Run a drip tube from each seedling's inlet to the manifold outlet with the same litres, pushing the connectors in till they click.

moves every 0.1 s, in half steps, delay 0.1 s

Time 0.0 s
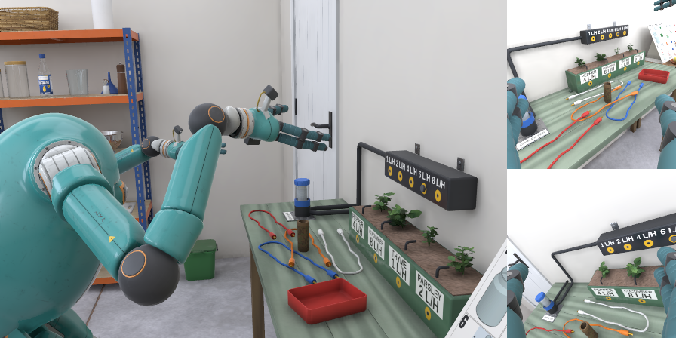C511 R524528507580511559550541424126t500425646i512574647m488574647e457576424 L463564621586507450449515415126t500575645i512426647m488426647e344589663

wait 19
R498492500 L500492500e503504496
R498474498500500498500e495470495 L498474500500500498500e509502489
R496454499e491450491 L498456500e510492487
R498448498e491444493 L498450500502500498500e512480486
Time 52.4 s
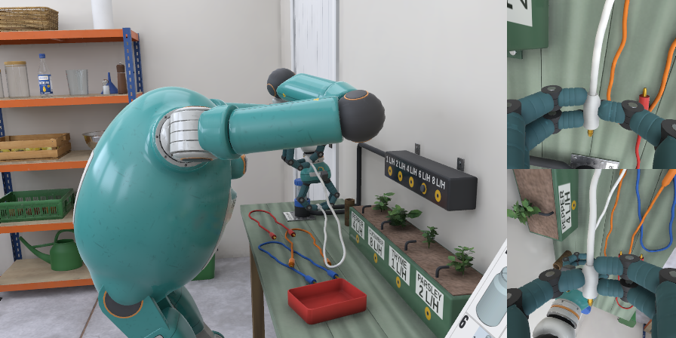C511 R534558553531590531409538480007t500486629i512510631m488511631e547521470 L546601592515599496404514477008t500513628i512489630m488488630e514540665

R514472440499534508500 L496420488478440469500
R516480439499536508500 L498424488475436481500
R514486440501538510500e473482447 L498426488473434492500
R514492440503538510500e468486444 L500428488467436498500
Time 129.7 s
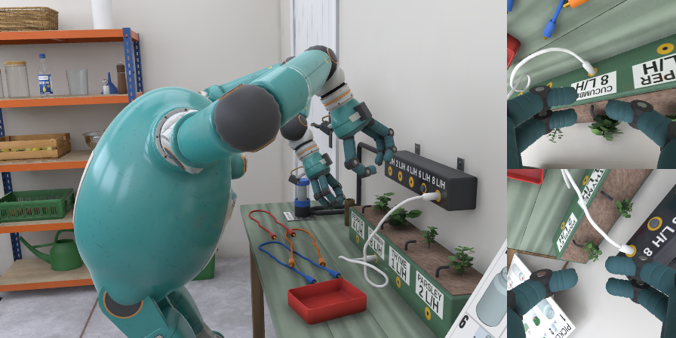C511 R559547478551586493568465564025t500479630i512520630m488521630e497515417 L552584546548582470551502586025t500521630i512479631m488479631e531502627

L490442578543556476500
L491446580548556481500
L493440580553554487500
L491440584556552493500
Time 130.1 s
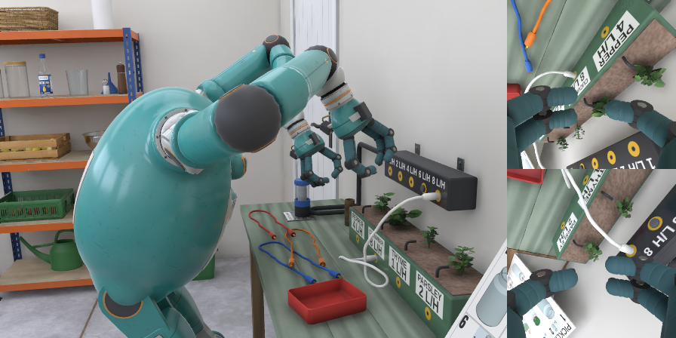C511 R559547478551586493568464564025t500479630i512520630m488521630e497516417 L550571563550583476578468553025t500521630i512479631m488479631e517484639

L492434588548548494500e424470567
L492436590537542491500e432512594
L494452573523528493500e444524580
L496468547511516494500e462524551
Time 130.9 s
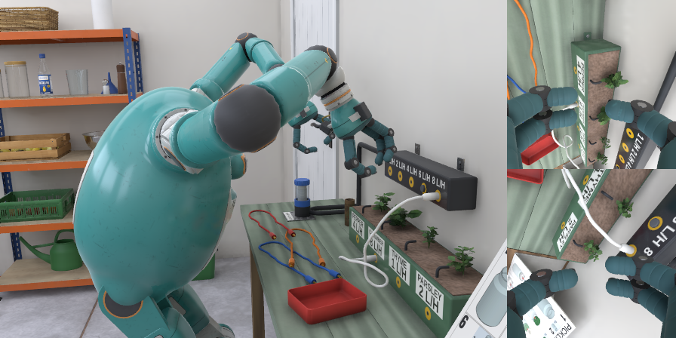C511 R559547478551586493568465564025t500479630i512520630m488521630e497516417 L547554587550586488587451508025t500521630i512479631m488479631e495480661

B499500501
B492503510
B478507526
B463510543
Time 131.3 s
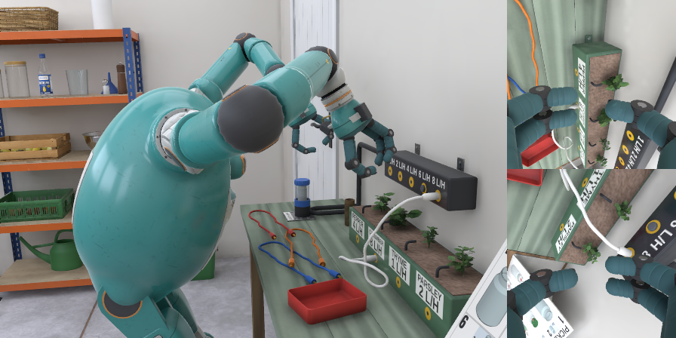C511 R559548480551586495567465566025t500479630i512520630m488521630e497516418 L545555589549586489587451510025t500521630i512480631m488479631e493480661

B452513554
B448514558
B452513554
B462510544
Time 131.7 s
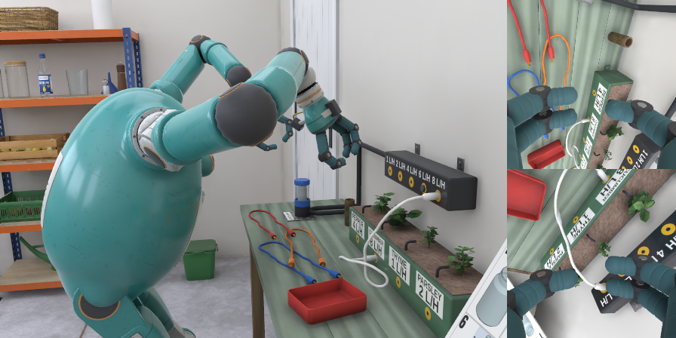C511 R546547503552586503555465576025t500479630i512520630m488521630e497516430 L515554607551586497584451523025t500521630i512480631m488479631e456480670

B476506528
L506502499
hold
hold
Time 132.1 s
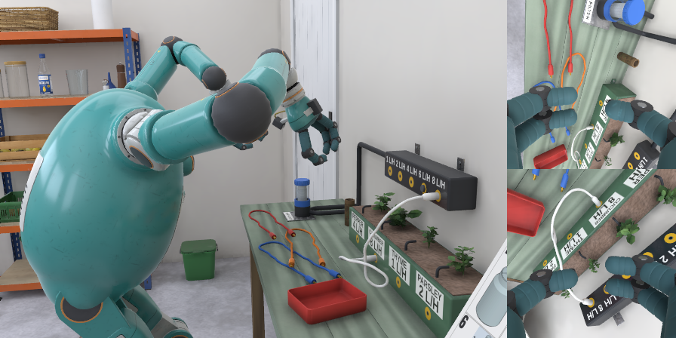C511 R540547511551586506550464579025t500479630i512520630m488521630e496516436 L501554613551586500582451529025t500521630i512480631m488479631e433480672

hold
hold
hold
hold
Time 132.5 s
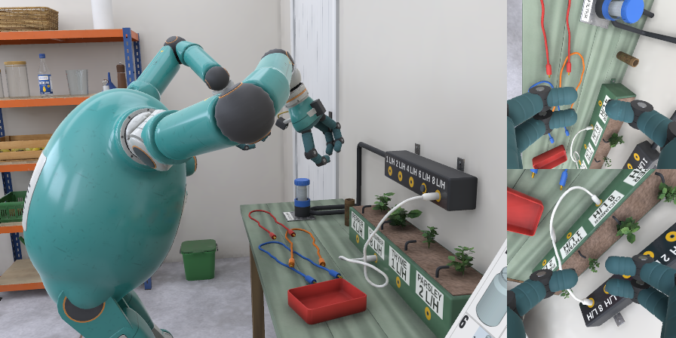C511 R541547510551586506550465579025t500479630i512520630m488521630e496516436 L502554613551586500582451529025t500521630i512480631m488479631e434480672

hold
hold
hold
R498510516502502500500 L505514495500500502500
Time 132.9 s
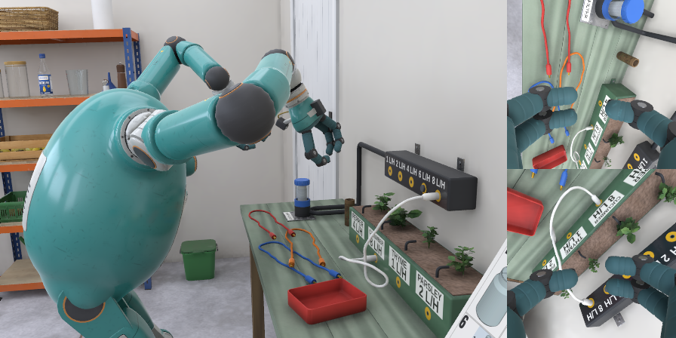C511 R541547511551586506550465579025t500479630i512520630m488521630e496516436 L503554613551586500582451529025t500521630i512480631m488479631e434480672

R497524537506504501500 L517532492499500504500
R497542567517512506500 L532560484499500506500
R494556592526520511500 L541584478497500508500
R492566606532528512500 L547600474497500508500e591538470
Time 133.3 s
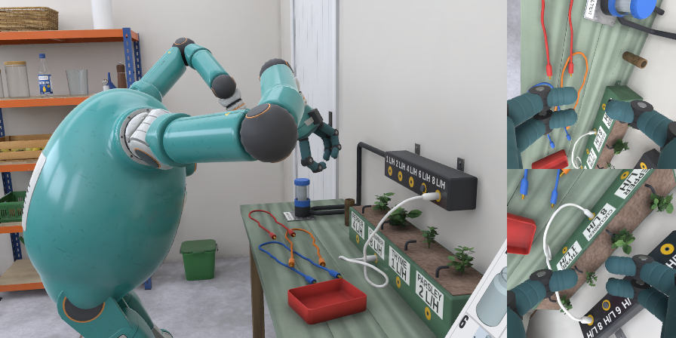C511 R540554521549586511556459572025t500479630i512520630m488521630e505524442 L507564610548588500584454529025t500521630i512480631m488479631e441482670

R491570610538532511500 L549602473495502509500e588548466
R489570610542534511500 L549602473497502525500e589548456
R488568609543534508500 L545596476502500542500
R490570606540530509500 L540586479503500550500
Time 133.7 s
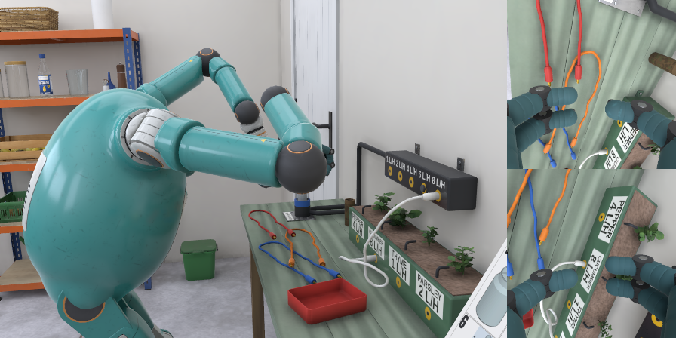C511 R538569545546585524574448543025t500479630i512520630m488521630e519542460 L518586605534594499590468529025t500521630i512480631m488479631e461492661

R491564598533524508500 L532570484501500550500
R492548576523514505500 L523562489499500538500
R494530549512506502500 L513560492499502522500
R497512523504502501500 L507556495501500508500e523540479
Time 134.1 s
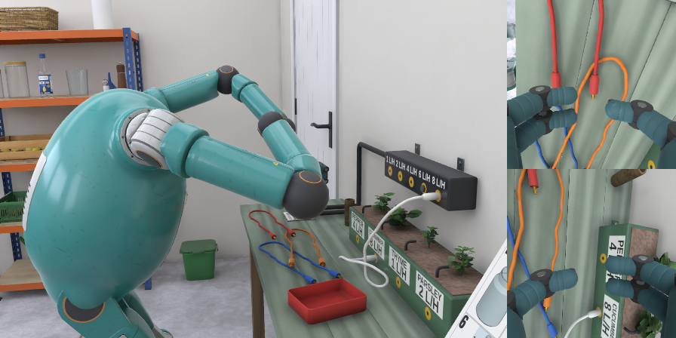C511 R537581564547581535581445520025t500479630i512520630m488521630e522559475 L523602602502600500596498529025t500521630i512480631m488479631e477506650

L504552497e516528484
L504538499
L500526500
L500510500
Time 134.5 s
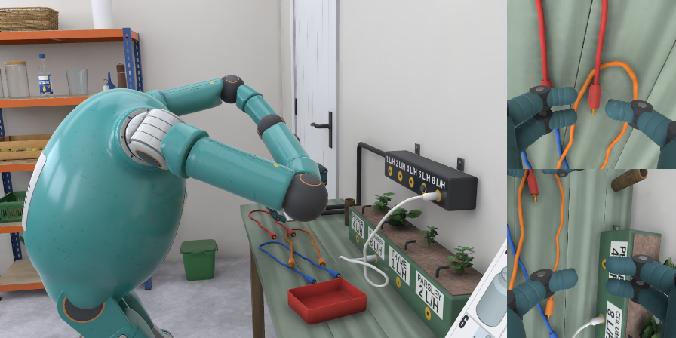C511 R537582566546581535582445519025t500479630i512520630m488521630e522561477 L524612601500600500596500529025t500521630i512480631m488479631e480514647

hold
hold
L502508500499502504500
L506518501497502508500
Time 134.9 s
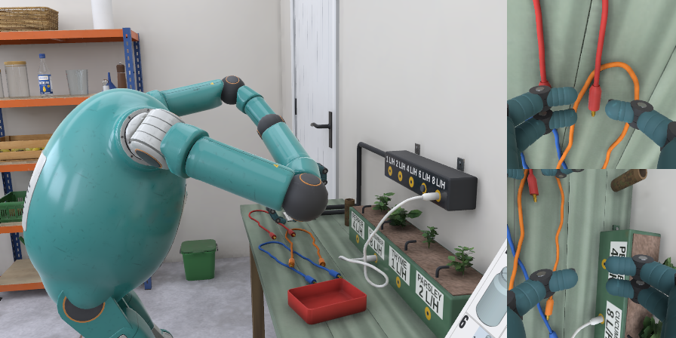C511 R537582566546581535581445519025t500479630i512520630m488521630e522561477 L524613601500600500596500529025t500521630i512480631m488479631e481515647

L508528501496502515500
L510534497494502519500
L507534493496502513500
L503530494t500496500i500504500m500504500
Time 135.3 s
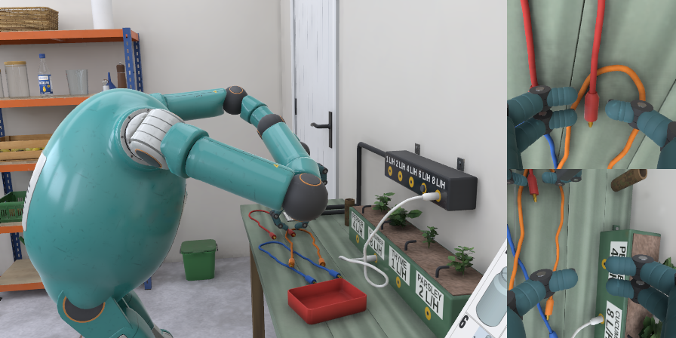C511 R537582566546581535581445519025t500479630i512520630m488521630e522561477 L525620601488599497595512527025t500521630i512480631m488479631e483523645

R500500500 L501520496t500495500i500505500m500505500
L500514498i500505500m500505500
L500510498t500497500i500505500m500505500
Li500500501m500505500
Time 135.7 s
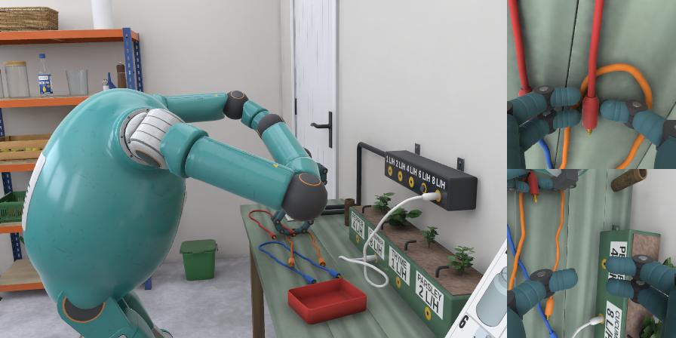C511 R537582566546581535581445519025t500479630i512520630m488521630e522561477 L525623600488599497596512527017t500517629i512483630m488483630e484527644

Lt500498500i500499500m500505500
Lt500497500m500499500
hold
Lt500497501
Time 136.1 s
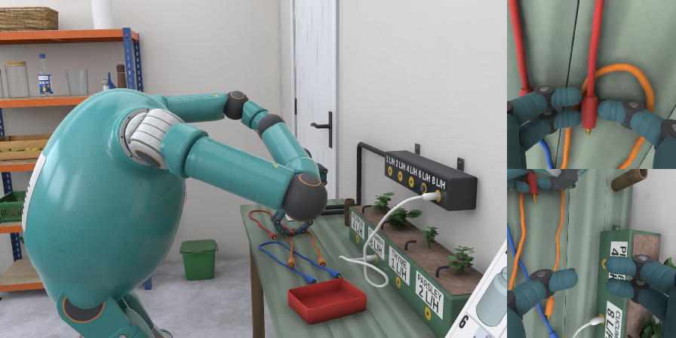C511 R537582566546581535581445519025t500479630i512520630m488521630e522561477 L525623600488599497596513527013t500514629i512483630m488483630e484527644

Lt500497501m500499501
Li500499501
Lt500500499i500502500m500502500
Lt500495496i500507498m500507498
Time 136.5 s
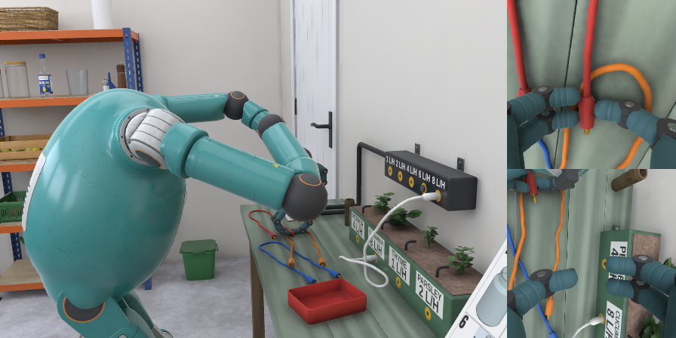C511 R537582566546581535581445519025t500479630i512520630m488521630e522561477 L525623600488599497596512527012t500511629i512482630m488482630e484527644

Lt500490492i500511495m500511495
Lt500489492i500511495m500511495
Lt500490494
Lt500491495i500510496
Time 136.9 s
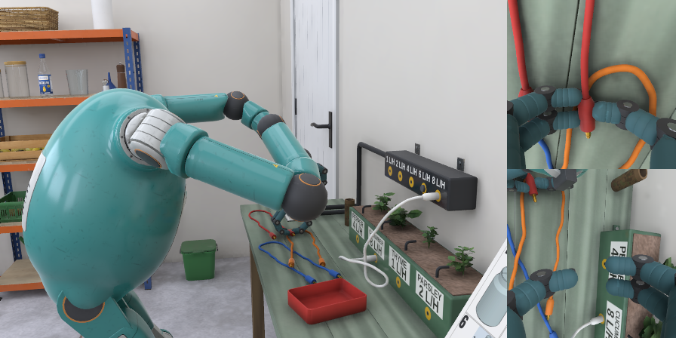C511 R537582566546581535581445519025t500479630i512520630m488521630e522561477 L525623600488599497596513527008t500509626i512484629m488484628e484527644

L502494502e501488496
L502480502
L503454508t500490494m500511496
R498502500 L502434518501498494500
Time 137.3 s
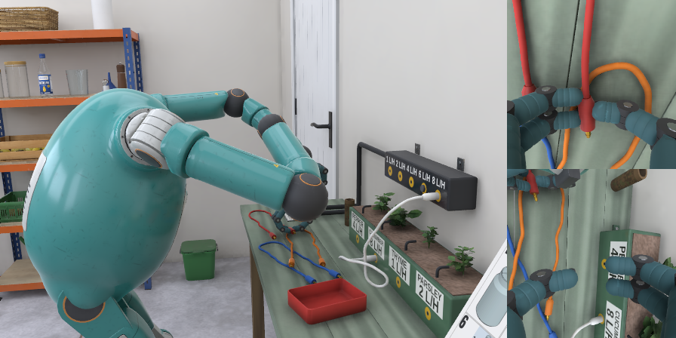C511 R537582566546581535581445519025t500479630i512520630m488521630e522561477 L525620600488599497596512527007t500509627i512485629m488484629e484525643

R489506512498500502500 L504426532504492473500e467422541
R477512525497500504500 L502432544506488453500i500511495e450402551
R463520541495500511500 L498444547503484445500
R453528555494498517500 L498456545501484447500e447428539
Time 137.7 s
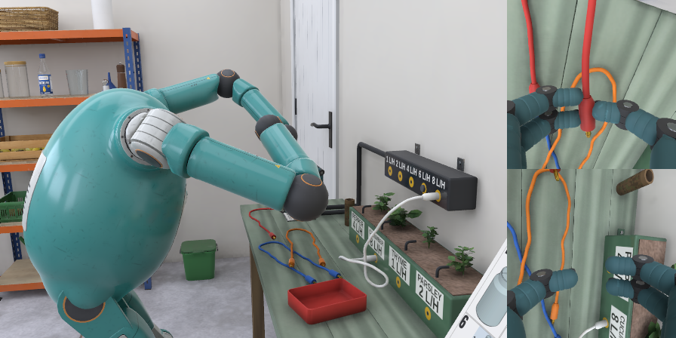C511 R534584570544583534583448520025t500479630i512520630m488521630e523562481 L527605608513599500594488533007t500509627i512485629m488485629e477509652

R444534566491498521500e509508584 L501456550501480449500e446444537
R433540576486498528500e513486599 L505444570500472452500e435466555
R432548580476498535500e515472611 L510434589497466460500e426482566
R443548572463498541500e509456616 L516426603497462476500e426476552
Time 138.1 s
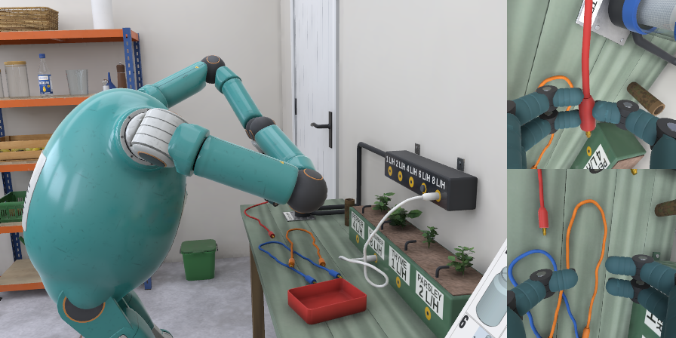C511 R520592584527592527591466525025t500479630i512520630m488521630e525563499 L528593621548588505576456548007t500509627i512485629m488485629e464497662

R455548558459500540500e502448607 L518426605496462488500e432472537
R467546541470500530500e493468580 L518426601496468488500e434476533
R477552527480500519500e485502550 L514438589498476486500e441486530
R486556516e485522524 L509454565500484488500
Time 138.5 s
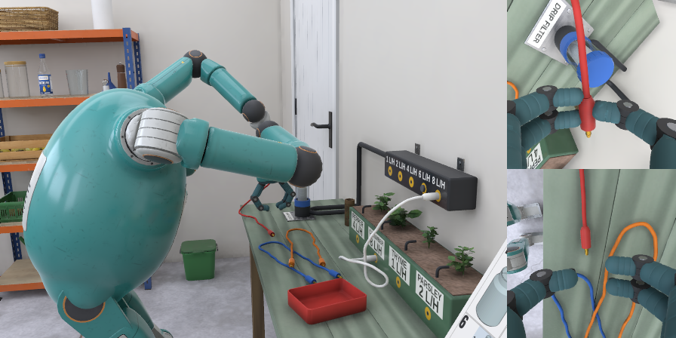C511 R511603595502600502596497529025t500479630i512520630m488521630e526555521 L531577643556582515556450566007t500509627i512485629m488485629e449492672

R493550507 L507472539501492492500
R498536502 L504488516
R500522500
hold
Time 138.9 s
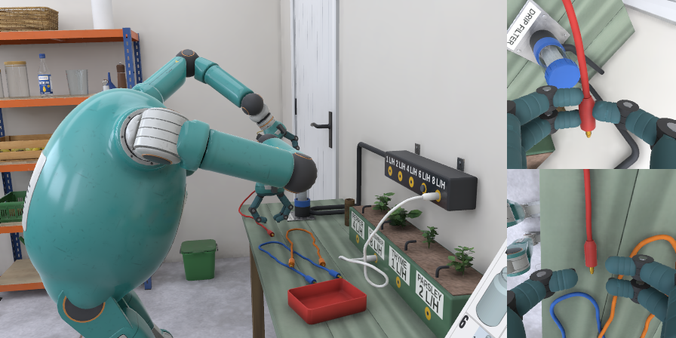C511 R510612597500600500596500529025t500479630i512520630m488521630e523559525 L532572651559579518549447569007t500509627i512485629m488485629e442491675

R500502500
hold
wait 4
L500502498
hold
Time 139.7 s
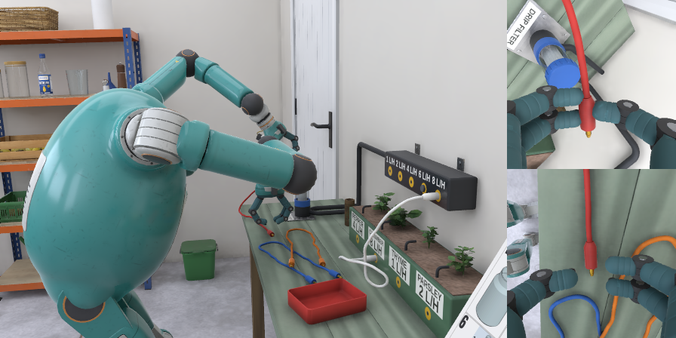C511 R510613597501600500596499529025t500479630i512520630m488521630e523560524 L532572650559579518550447569007t500509627i512485629m488485629e442491675

L500500500
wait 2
R494500515
R488500532500498500500
R490500528
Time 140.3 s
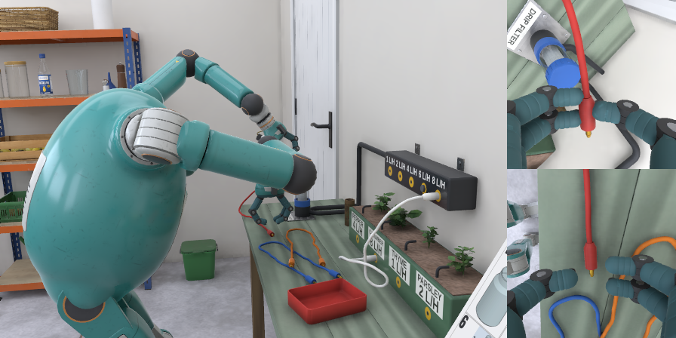C511 R509613598500600500596500529025t500479630i512520630m488521630e523560526 L532572650559579518550447569007t500509627i512485629m488485629e442491675

R494500513500498500500
hold
hold
R501508496
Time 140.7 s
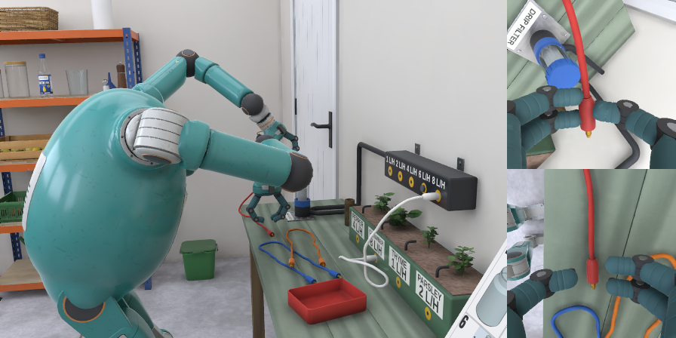C511 R508613602500600500595500531025t500479630i512520630m488521630e521559529 L532572650559579518550447569007t500509627i512485629m488485629e442491675

R503518494
R505530491
R505536489
R503536490
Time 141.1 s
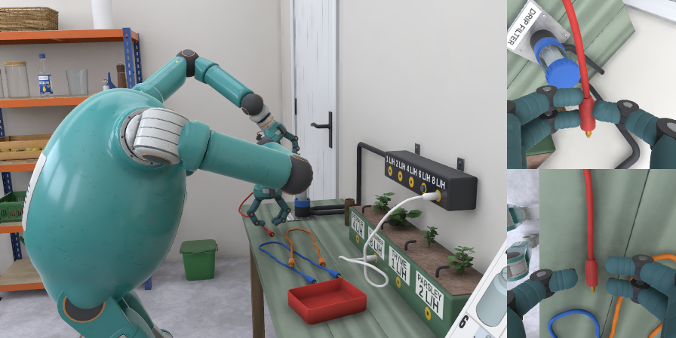C511 R508617601500600500595500531025t500479630i512520630m488521630e521561528 L532572650559579518550447569007t500509627i512485629m488485629e442491675

R503530492t500504500i500496501m500496501
R501522494t500505500
R502514498i500495500m500495500
R500510498t500503500i500495500m500495500
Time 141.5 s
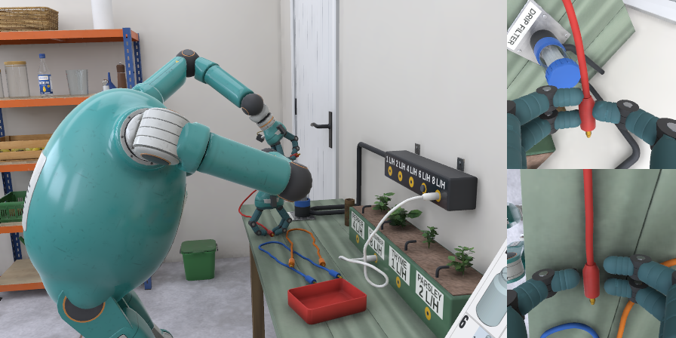C511 R509623599501600500595499531019t500482630i512518631m488518631e520565526 L532572650559579518550447569007t500509627i512485629m488485629e442491675

Rt500502500i500495500m500495500
Rt500502500i500495500m500495500
Rt500500501i500496501m500496501
Rt500499500i500501500m500500501
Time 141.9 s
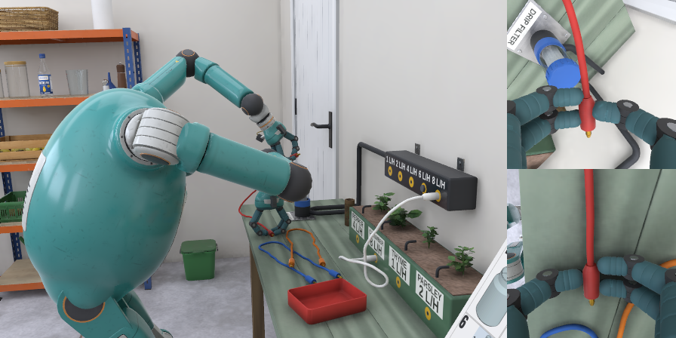C511 R509623599501600500595499531012t500484629i512513630m488514630e520565526 L532572650559579518550447569007t500509627i512485629m488485629e442492675

Rt500504497i500497498m500497498
Rt500510494i500493496m500493496
Rt500513492i500490494m500490494
Rt500512494
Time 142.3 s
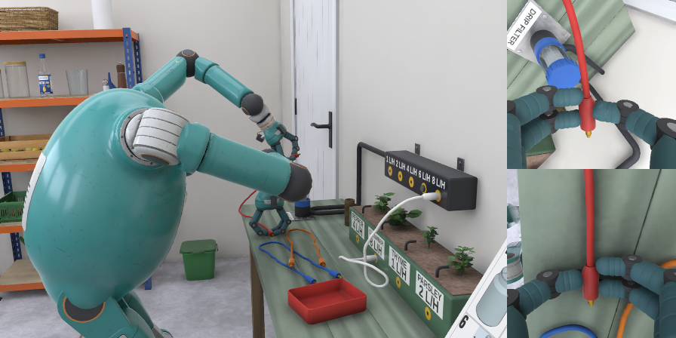C511 R509623599501600500595499531009t500486627i512512629m488512629e520565526 L532572650559579518550447569007t500509627i512485629m488485629e442492675

Ri500489495m500489495
R498504498t500511495 L498498498
R498494498 L491486491496496499500
R497480496 L481470480492490497500
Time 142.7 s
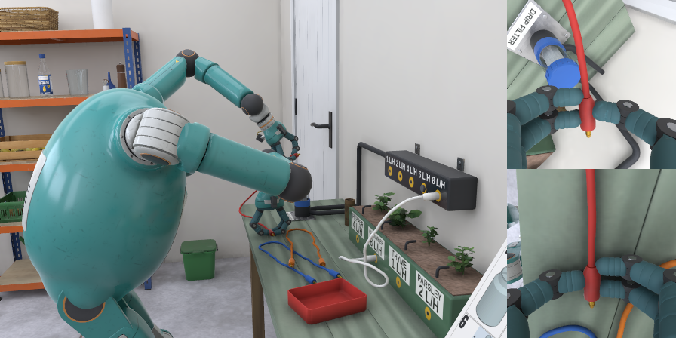C511 R509623599501600500595499531007t500487626i512511629m488512629e520565526 L532572650559579518550447569007t500509627i512485629m488485629e442491675

R501454496 L463448465479476497500
R505434491502496498500 L449430452465462497500
R510424483513488490500i500489495m500489495e528460466 L447424449457452496500
R514424472525482478500t500508497i500491497m500491497 L449430450455446494500e461474497
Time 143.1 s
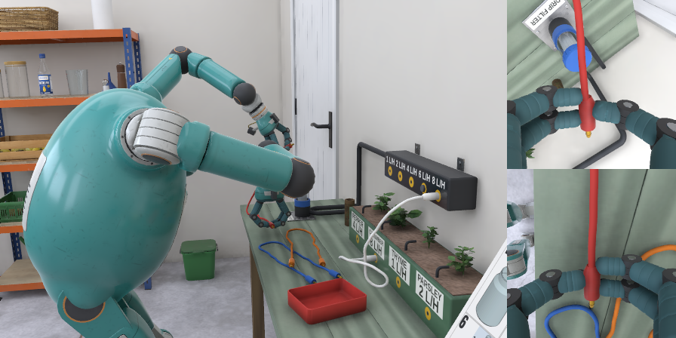C511 R509614598501600501595498532007t500487627i512511630m488512630e522561525 L525561643558580515535458584007t500509627i512485629m488485629e435488676

R519426463536476467500t500508496i500491496m500491496 L453434452453444494500e465478497
R519428459541470460500t500508496 L455434454453444496500e471492506
R520430453536464455500t500509496 L454434456451444498500e476498505
R524428450526458452500 L453432454451444498500e478496503
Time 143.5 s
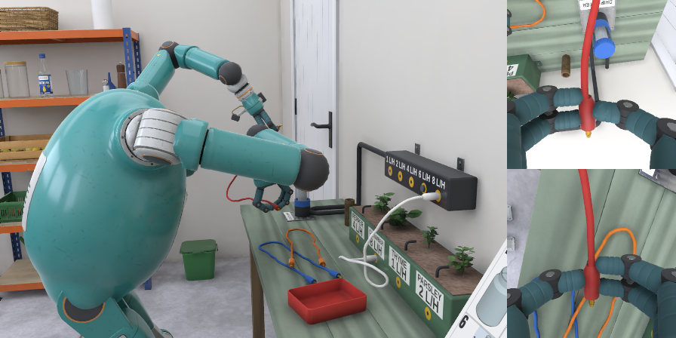C511 R513598591522594527584468544008t500487627i512511631m488512631e528554507 L514546632557581511495491599007t500509627i512485629m488485629e428484677

R527422448504452455500 L449428448455448498500e484494500
R531414443485448460500 L447426449460454499500e490496499
R533412445473446463500i500490495m500490495 L458440461472468502500e498496498
R533416445465446464500t500510494i500489494m500489494 L474464475486484502500
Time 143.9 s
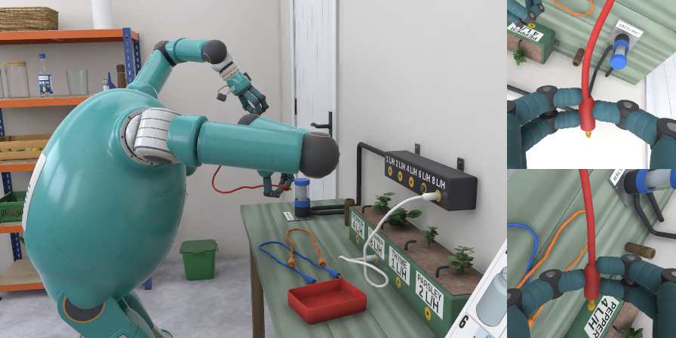C511 R519580580538582543549442566008t500487628i512511631m488512631e530540489 L503530621556582504458524588007t500509627i512485629m488485629e423483677

R533416447463446465500t500512494i500488494m500488494 L490482487494494501500
R533416447461444467500t500513493i500487493m500487493 L497494496498498500500
R533414445460444469500
R535410443458446469500
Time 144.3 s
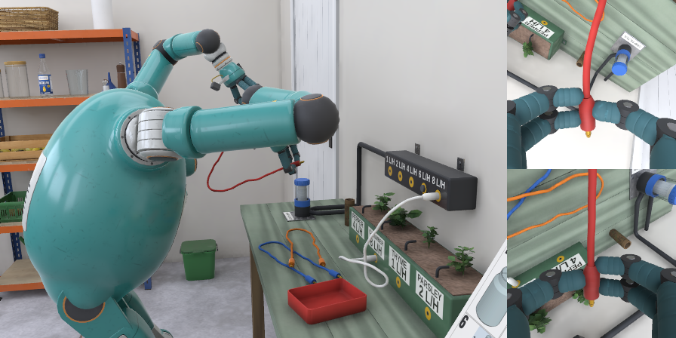C511 R526562568543582538502457590007t500487628i512511631m488512631e527521476 L499525617555583503451530582007t500509627i512485629m488485629e424482676

R538406440456448474500
R538402438454452476500
R536402441461458477500
R535410445471468482500
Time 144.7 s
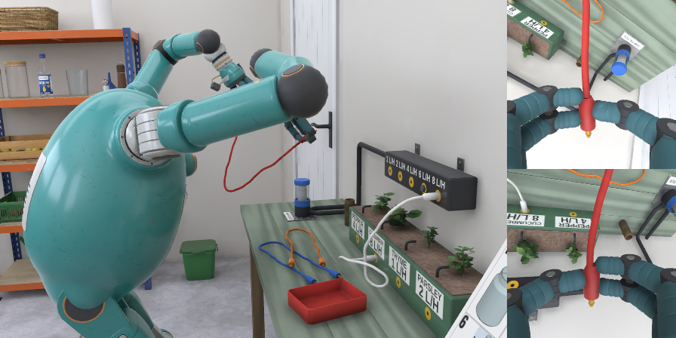C511 R534541554547583528461491592007t500487628i512511631m488512631e520508466 L499526617555583503451529582007t500509627i512485629m488485629e424482676

R526434456484480488500t500510495i500490494m500490494
R516458472493488493500t500509496i500490495m500491495
R508480487
L500500500
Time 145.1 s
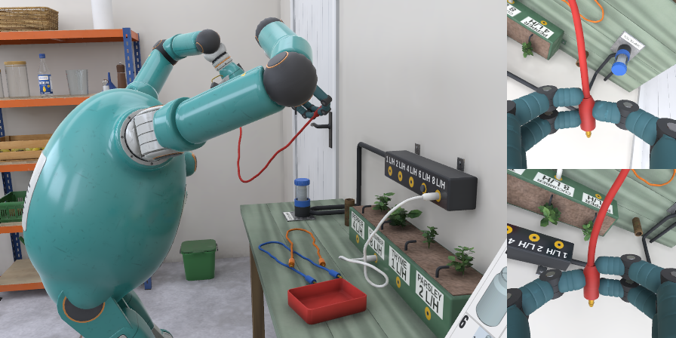C511 R540526545551582525445508583007t500487628i512511631m488512631e515503460 L499526617555583503451529582007t500509627i512485629m488485629e424482676

hold
hold
hold
hold
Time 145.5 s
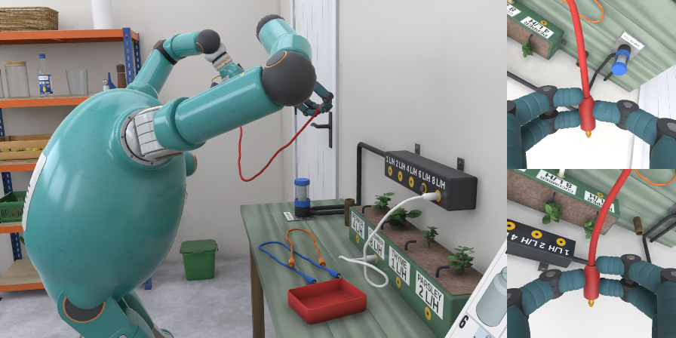C511 R540526544551582525445508583007t500487628i512511631m488512631e515503460 L499526617555583503451529582007t500509627i512485629m488485629e424482676

hold
hold
B502500497
B506498487
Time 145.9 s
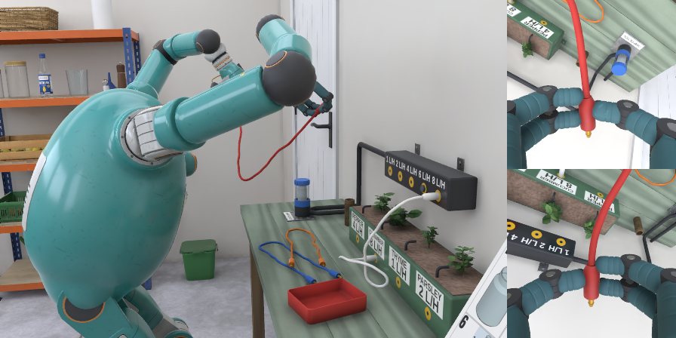C511 R540526544551582525445508583007t500487628i512511631m488512631e515503460 L499526617555583503451529582007t500509627i512485629m488485629e424482676

B513496473
B520494459
B526492446
R506502499 B530490437
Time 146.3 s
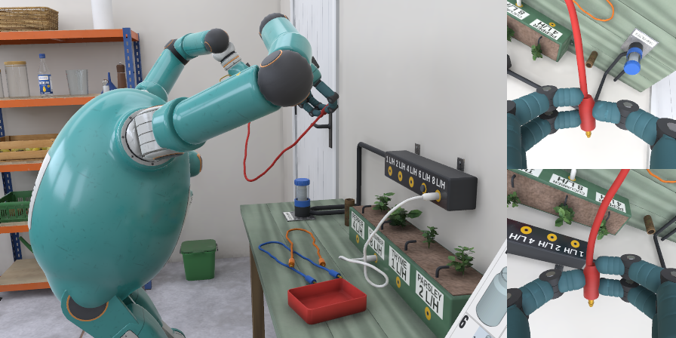C511 R544525535553582521451509587007t500487628i512511631m488512631e513503453 L509525611556583499458530586007t500509627i512485629m488485629e438482676

B532489431
B533488428
B533488428
B532489433
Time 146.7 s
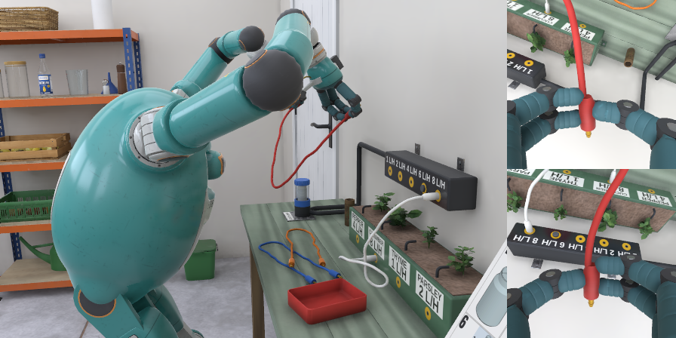C511 R553526509556582510470508595007t500487628i512511631m488512631e506503435 L534526590554583488476529592007t500509627i512485629m488485629e478482668

B528491441
B523492451
B516494464
B510497478
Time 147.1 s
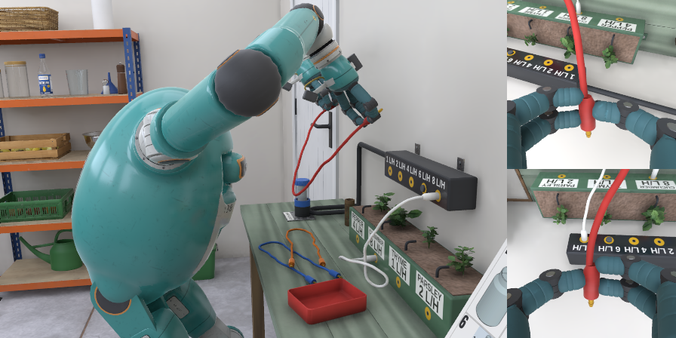C511 R557526484557582500488508599007t500487628i512511631m488512631e496503420 L553526567551583478493529595007t500509627i512485629m488485629e511482654

R496498503498500500500
hold
hold
hold
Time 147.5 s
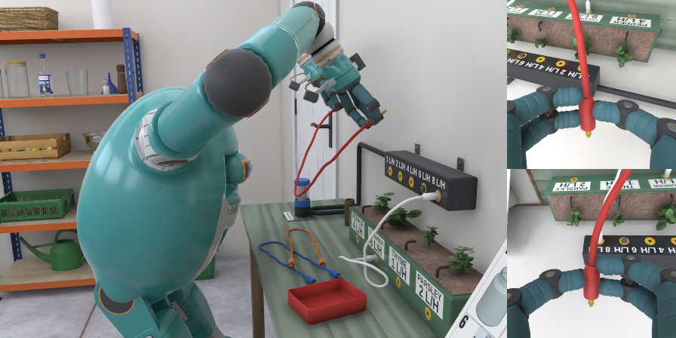C511 R557526479557582497492509599007t500487628i512511631m488512631e494503417 L556526562550583476497529596007t500509627i512485629m488485629e518482650

hold
hold
hold
hold
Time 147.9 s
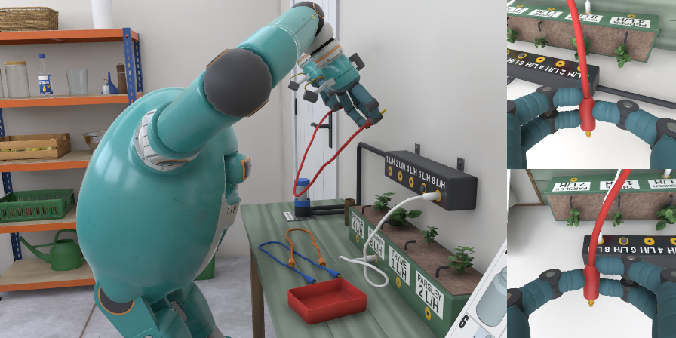C511 R557526479557582497492509599007t500487628i512511631m488512631e494503417 L556526562550583476497529596007t500509627i512485629m488485629e518482651

hold
R501516496500500502500 L501508492500500502500
R503536490 L504518481503500504500
R504566481499500504500 L508536467503502508500
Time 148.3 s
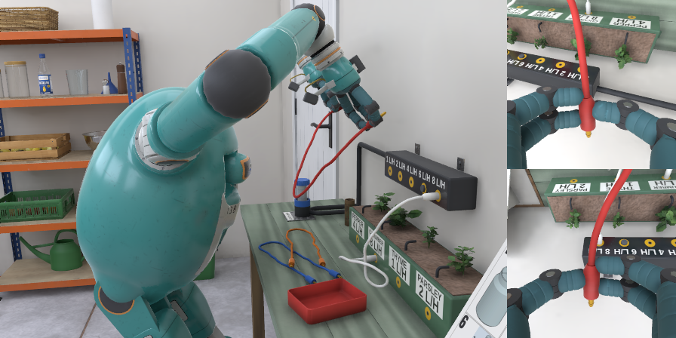C511 R557528478556583497492509599007t500487628i512511631m488512631e494504417 L556527561549584476496529596007t500509627i512485629m488485629e518482650

R505592475497500506500 L511550450504504512500
R504610471496500503500 L514564440504506512500
R504616469495500495500 L515570433502506512500
R504618469493500493500t500510495i500490494m500490495 L515572431504508518500e554510424
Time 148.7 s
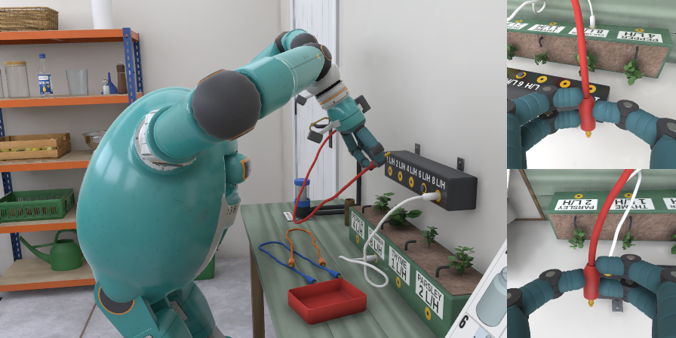C511 R558548473554584495492511599007t500487628i512511631m488512631e490510413 L558539550542588478497526597007t500509627i512485629m488485629e527482640

R504616471494500497500 L517570433511508525500e555514412
R504616471494500501500t500512494i500488493m500489494 L522564439521506536500e555522400
R506618471497500508500t500511494i500489494 L525558446528504541500
R508610471502500530500i500488493e514532500 L524546456525504537500
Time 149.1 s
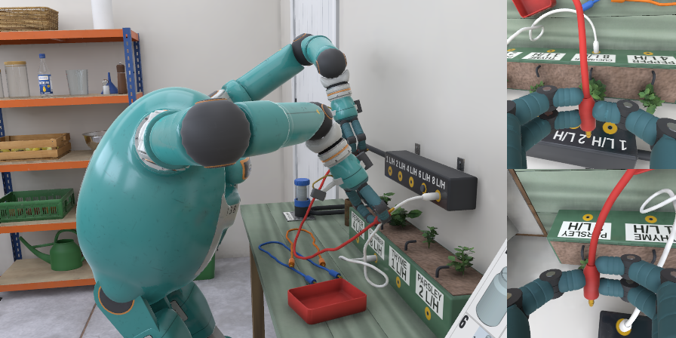C511 R559574466555583491492516598007t500487628i512511631m488512631e487519409 L562554537521597487497513599007t500509627i512485629m488485629e539485620

R510602472507500550500t500513493i500487493m500487493e536528513 L524538469518502530500
R515590478508500559500t500513492i500487492m500487492e553532521 L525532478511500519500
R516582484510498561500t500510495i500489494m500489494 L528528484505500507500
R513568490509498549500i500490495m500490495 L531524492
